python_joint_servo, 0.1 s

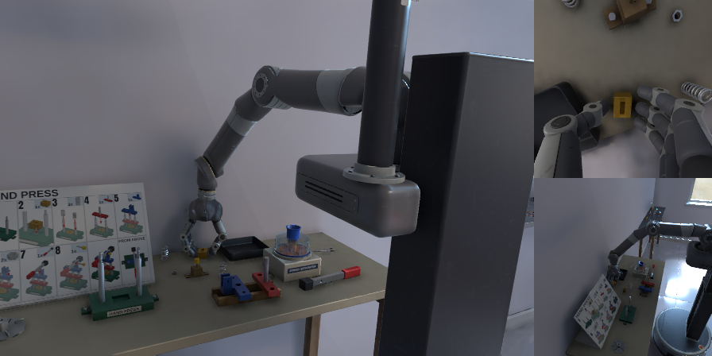R joints -10 81 5 56 -17 49 -66, 735 167 31, 2 5 -100, 39 92 5, 43, tips 0 -34 176, 30 32 178, 0 32 178, -30 32 178. Torso joints 979. Base. Camera -539 572 558, 88 -44 -20, -43 -90 5
arm.servo_j([-0.178, 1.416, 0.092, 0.969, -0.291, 0.851, -1.153])
arm.gripper.move(0.043)
arm.move_thumb(0.000, -0.034, 0.176)
arm.move_index(0.030, 0.032, 0.178)
arm.move_middle(0.000, 0.032, 0.178)
arm.move_ring(-0.030, 0.032, 0.178)
torso.move(0.979)
base.move(0.000, 0.000, 0.000)

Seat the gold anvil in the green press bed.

arm.servo_j([-0.178, 1.417, 0.092, 0.970, -0.290, 0.848, -1.152])
arm.gripper.move(0.039)
arm.move_thumb(0.000, -0.030, 0.176)
arm.move_index(0.030, 0.029, 0.178)
arm.move_middle(0.000, 0.029, 0.178)
arm.move_ring(-0.030, 0.029, 0.178)
base.move(0.000, 0.000, -0.001)
